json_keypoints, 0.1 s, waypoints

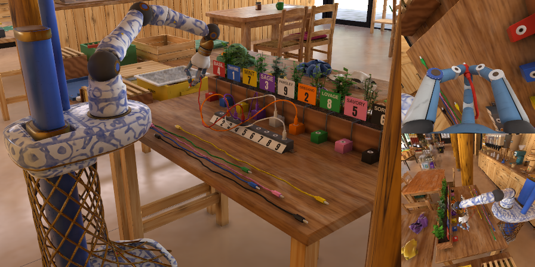R 564 202 943, -21 33 -92, 49 -78 -39, 7, tips 0 -14 145, 8 5 145, -9 6 146. Base. Camera -532 -1471 1505, 52 77 -38, 82 -57 -4
{"arm": {"points": [588.4, 161.7, 1052.9, 557.2, 212.2, 947.8, 570.3, 191.4, 937.2], "thumb": [0.0, -13.7, 144.8], "index": [8.3, 4.6, 144.9], "middle": [-9.3, 5.8, 145.5]}, "base": [0.0, 0.0, 0.000]}

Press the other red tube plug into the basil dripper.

{"arm": {"points": [595.3, 170.3, 1059.4, 560.4, 218.6, 953.4, 582.3, 189.6, 940.1], "thumb": [0.0, 8.0, 131.5], "index": [-19.8, -9.7, 121.9], "middle": [21.4, -8.5, 121.5]}, "base": [0.1, 0.2, 0.001]}
